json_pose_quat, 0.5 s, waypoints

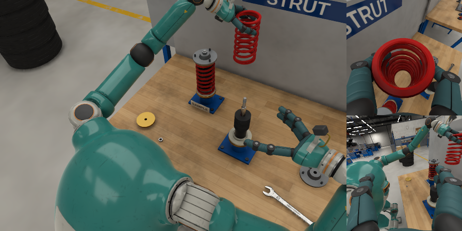R 319 -295 486, 11 99 -7, 99 -12 -12, 126, tips 0 -75 146, 12 74 147, -12 74 147. L 702 -30 485, 49 -65 -58, -80 -60 0, 64, tips 0 43 144, 12 -35 145, -12 -41 146. Base. Camera -118 -428 1076, 43 47 -77, 63 -76 -12
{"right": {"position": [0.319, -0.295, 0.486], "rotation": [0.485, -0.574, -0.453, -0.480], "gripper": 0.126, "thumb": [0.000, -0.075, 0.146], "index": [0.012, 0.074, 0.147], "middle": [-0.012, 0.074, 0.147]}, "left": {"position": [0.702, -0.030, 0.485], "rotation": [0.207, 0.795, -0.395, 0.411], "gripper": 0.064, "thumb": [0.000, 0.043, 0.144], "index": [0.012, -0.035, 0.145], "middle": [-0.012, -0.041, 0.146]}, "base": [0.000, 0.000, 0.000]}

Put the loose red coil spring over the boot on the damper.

{"right": {"position": [0.318, -0.295, 0.486]}, "left": {"position": [0.524, -0.134, 0.507], "rotation": [0.245, 0.753, -0.469, 0.390], "gripper": 0.050, "thumb": [0.000, 0.008, 0.136], "index": [0.012, -0.007, 0.139], "middle": [-0.012, -0.006, 0.137]}}
